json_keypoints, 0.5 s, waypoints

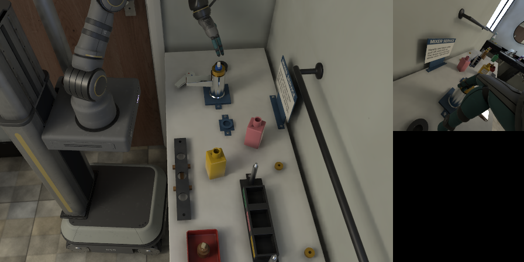R 464 284 172, 28 14 -95, 28 -96 -6, 78, tips 13 -6 105, 18 85 106, 3 85 105. Base. Camera 428 -743 1007, -2 60 -80, 100 4 0
{"arm": {"points": [430.8, 268.0, 286.4, 450.3, 331.4, 175.0, 477.8, 237.0, 169.6], "thumb": [12.5, -6.0, 104.6], "index": [17.8, 85.1, 105.5], "middle": [3.2, 85.0, 104.9]}, "base": [0.0, 0.0, 0.000]}

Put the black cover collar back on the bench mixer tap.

{"arm": {"points": [404.9, 272.5, 154.6, 430.9, 355.2, 58.3, 491.3, 277.7, 58.1], "thumb": [12.3, -5.5, 104.6], "index": [17.7, 85.3, 105.4], "middle": [3.3, 84.3, 105.7]}, "base": [-0.1, -0.1, 0.000]}
